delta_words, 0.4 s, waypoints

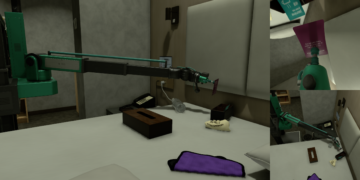R 465 185 1184, 76 20 -62, 64 -6 76, 0. Camera 1007, 0 18 98, 100 1 0

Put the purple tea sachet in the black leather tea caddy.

R right 43 down 37 away 15 tipnear 3 ccw 1
